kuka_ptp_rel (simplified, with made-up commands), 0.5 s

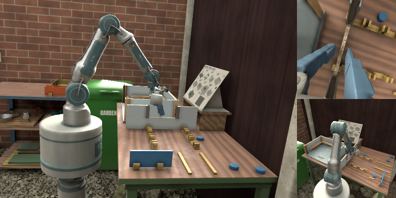R joints -21 18 124 -12 19 -158, 515 164 876, 34 5 -94, 16 -99 0, 31. Torso joints 81. Base. Camera 459 -1329 1312, -2 97 -23, 100 4 7

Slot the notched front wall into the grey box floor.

PTP_REL {A1 -0.48, A2 5.05, A3 0.31, A4 -4.58, A5 -5.43, A6 5.34}
GRIP(21.7)
